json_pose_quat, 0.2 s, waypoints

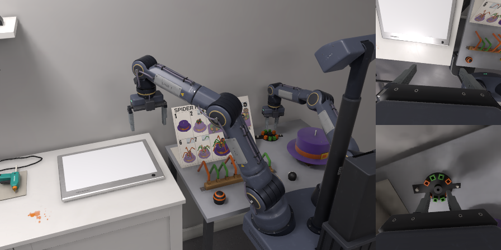R 675 -258 69, 0 0 -100, -25 -97 0, 40. L 380 520 402, 0 0 -100, 0 -100 0, 110. Base. Camera -728 816 1048, 80 -33 -50, -38 -93 0
{"right": {"position": [0.675, -0.258, 0.069], "rotation": [0.001, 0.992, -0.123, 0.001], "gripper": 0.040}, "left": {"position": [0.380, 0.520, 0.402], "rotation": [0.000, 1.000, 0.000, -0.001], "gripper": 0.110}, "base": [0.000, 0.000, 0.000]}

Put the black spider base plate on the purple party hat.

{"right": {"position": [0.674, -0.258, 0.049]}, "left": {"rotation": [0.000, 1.000, 0.000, 0.000]}}
